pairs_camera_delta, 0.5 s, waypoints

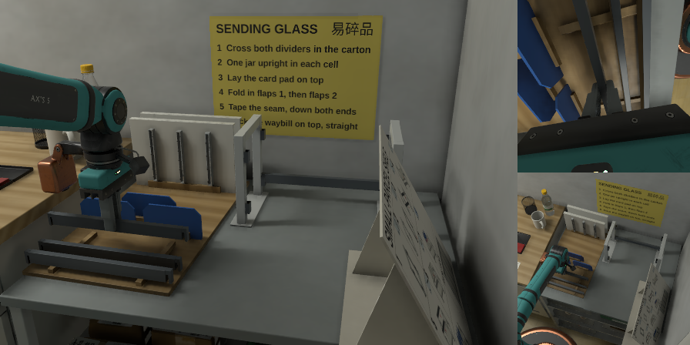R -283 97 949, 1 93 37, -25 36 -90, 11. Base. Camera 509, -2 -93 -36

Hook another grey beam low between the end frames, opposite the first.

position x=+27 y=-146 z=-43 rotation rx=+0.0 ry=+1.5 rz=+0.3 grip=-11 | base forward=+0 left=+0 turn_left=+0.0
